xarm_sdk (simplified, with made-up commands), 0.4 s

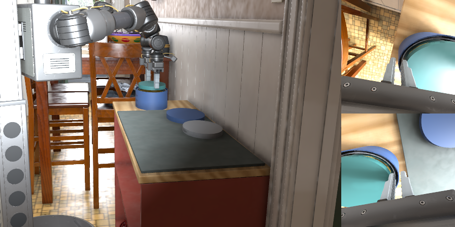R 600 37 126, 0 0 -100, -37 -93 0, 13. L 678 244 125, 1 0 -100, -36 -93 -1, 14. Base. Camera -449 -1583 451, 56 80 -23, 82 -57 2
right.set_servo_cartesian([599.6, 36.7, 125.9, 179.9, -0.1, -21.6])
right.set_gripper_position(102)
left.set_servo_cartesian([677.8, 243.6, 125.0, -179.7, -0.4, -21.2])
left.set_gripper_position(104)
base.move(0.0, 0.0, 0.0)

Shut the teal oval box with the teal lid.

right.set_servo_cartesian([597.8, 39.9, 119.8, 180.3, 0.2, -22.0])
right.set_gripper_position(116)
left.set_servo_cartesian([677.0, 239.1, 118.8, -180.2, -0.3, -21.7])
left.set_gripper_position(118)
